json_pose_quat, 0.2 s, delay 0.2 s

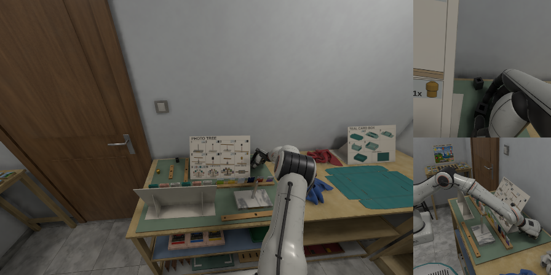R 800 -279 22, 16 39 -91, 92 -40 -1, 17, tips 24 39 155, 24 94 156, 9 62 105, -14 57 94, -30 55 85. Base. Camera 32 147 775, 84 -8 -53, -9 -100 0
{"arm": {"position": [0.800, -0.279, 0.022], "rotation": [0.120, -0.817, -0.535, -0.178], "gripper": 0.017, "thumb": [0.024, 0.039, 0.155], "index": [0.024, 0.094, 0.156], "middle": [0.009, 0.062, 0.105], "ring": [-0.014, 0.057, 0.094], "little": [-0.030, 0.055, 0.085]}, "base": [0.000, 0.000, 0.000]}

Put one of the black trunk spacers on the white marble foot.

{"arm": {"position": [0.801, -0.276, 0.020], "gripper": 0.011, "thumb": [0.024, 0.043, 0.155], "index": [0.024, 0.087, 0.157], "little": [-0.030, 0.056, 0.085]}}
